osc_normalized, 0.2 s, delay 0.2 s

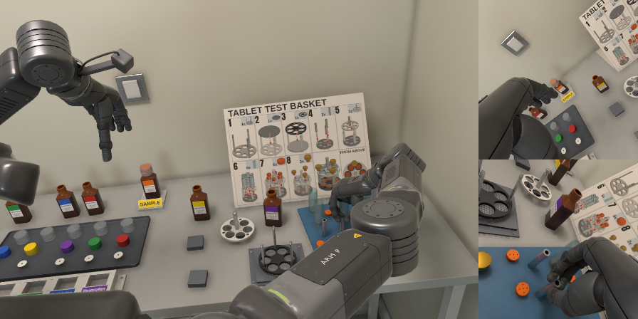R 569 -476 61, 5 7 -100, 53 85 9, 2, tips 15 39 124, 24 58 125, 6 55 124, -10 40 64, -21 39 58. L 438 -12 407, 0 0 -100, -100 0 0, 96, tips 15 12 123, 21 -106 124, 4 -106 125, -13 -107 122, -28 -104 102. Base. Camera -198 -300 721, 85 8 -51, 2 -99 -11

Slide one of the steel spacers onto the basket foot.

[-0.004, 0.009, 0.131, 0.000, 0.000, 0.000, 0.99, 0.000, 0.000, 0.000, 0.000, 0.000, 0.000, -0.005, -0.007, 0.003, 0.000, 0.000, -0.009, 0.002, 0.000, -0.007, 0.000, 0.000, 0.000, 0.000, 0.000, 0.000, -1.00, 0.000, 0.000, 0.000, 0.000, 0.000, 0.000, 0.000, 0.000, 0.000, 0.000, 0.000, 0.000, 0.000, 0.000, 0.000, 0.000, 0.000, 0.000]
